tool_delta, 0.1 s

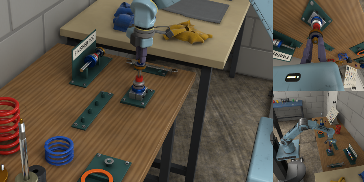R 59 700 1380, 0 100 0, 53 0 -85, 16. Camera 860, 3 51 86, 100 -6 0

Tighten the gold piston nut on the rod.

R495497501500500553484
